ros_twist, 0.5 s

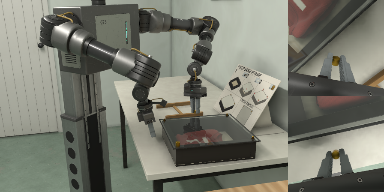R 288 46 60, 15 16 -98, 71 -70 0, 17. L 362 312 101, 11 -13 -98, -98 17 -13, 17. Base. Camera 1066 -993 639, -59 75 -29, 79 61 -4

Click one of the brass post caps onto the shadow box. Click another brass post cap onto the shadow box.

right_twist: {linear: {x: -0.004, y: 0.015, z: 0.085}, angular: {x: 0.00, y: 0.00, z: 0.16}}
right_gripper: {position: 0.012}
left_twist: {linear: {x: 0.031, y: 0.012, z: 0.048}, angular: {x: -0.42, y: -0.16, z: 0.27}}
left_gripper: {position: 0.011}
cmd_vel: {linear: {x: 0.000, y: 0.000}, angular: {z: 0.000}}
